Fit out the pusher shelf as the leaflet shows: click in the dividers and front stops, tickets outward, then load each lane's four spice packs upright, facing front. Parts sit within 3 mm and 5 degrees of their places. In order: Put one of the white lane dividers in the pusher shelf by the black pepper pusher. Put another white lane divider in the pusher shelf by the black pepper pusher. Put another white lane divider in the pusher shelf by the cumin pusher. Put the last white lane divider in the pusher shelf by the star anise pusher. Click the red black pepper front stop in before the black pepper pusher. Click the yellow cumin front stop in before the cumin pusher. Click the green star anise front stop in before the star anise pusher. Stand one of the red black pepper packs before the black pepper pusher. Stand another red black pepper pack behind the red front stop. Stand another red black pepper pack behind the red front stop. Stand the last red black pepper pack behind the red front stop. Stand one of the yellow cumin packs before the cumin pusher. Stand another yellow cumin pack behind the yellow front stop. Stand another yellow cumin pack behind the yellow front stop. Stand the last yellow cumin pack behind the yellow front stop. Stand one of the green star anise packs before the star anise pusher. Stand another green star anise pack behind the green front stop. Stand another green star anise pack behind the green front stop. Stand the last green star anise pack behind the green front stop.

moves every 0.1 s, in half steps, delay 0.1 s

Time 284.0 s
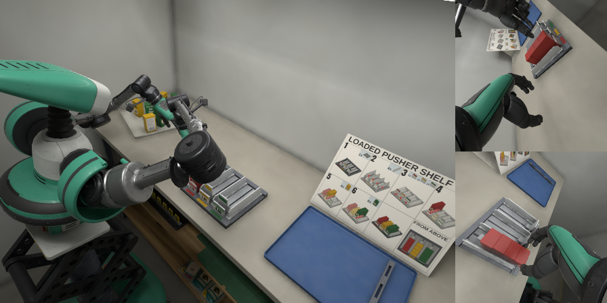C536 R482648441492599515571516431051t515514624i524580626m506580625r490540566l478539560e490591371 L452649495519593532414500552062t515491625i524414626m506415626r490460566l478461559e361653515

L505502561495464504500
L505500561495464504500
L504500562494464502500
L504500562494464502500
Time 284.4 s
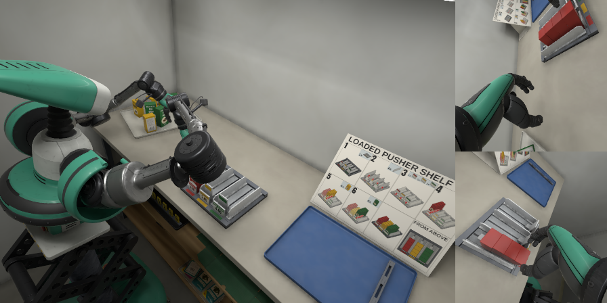C536 R482648441492599515571516431051t515514624i524580626m506580625r490540566l478539560e490591371 L453649508507595531404499527062t515492624i524414626m506414626r490460566l478461559e360651516

L501502562494464502500
L501502562494464502500
L498502561493462500500
L497500562493462500500
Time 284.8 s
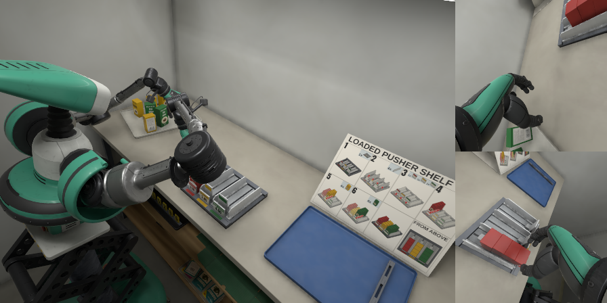C536 R482648441492599515571516431051t515514624i524580626m506580625r490540566l478539560e490591371 L453650522498597526400498499062t515492624i524414626m506414626r490460566l478461559e360649517

L494500562494464499500
L493500560494464499500
L491500559494464499500
L491500559493464498500
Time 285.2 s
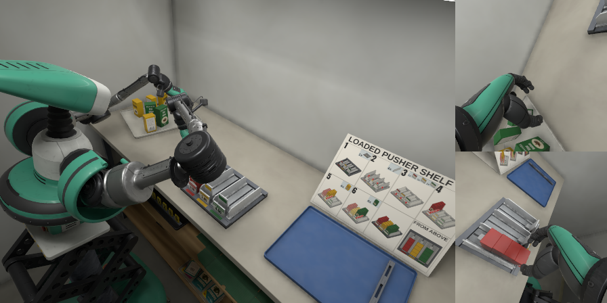C536 R482648441492599515571516431051t515514624i524580626m506580625r490540566l478539560e490591371 L451650535492598519404498472062t515492624i524414626m506414626r490460566l478461559e361648517

L489500558493464498500
L486502558495464496500
L485502556495464496500
L482502556495464496500
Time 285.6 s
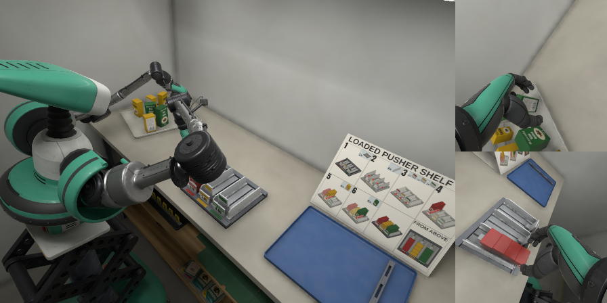C536 R482648441492599515571516431051t515514624i524580626m506580625r490540566l478539560e490591371 L449650548491599511415498447062t515492624i524414626m506414626r490460566l478461559e361646517

L481500554495464496500
L478500551495464496500
L477500550496462495500
L474500549496462495500
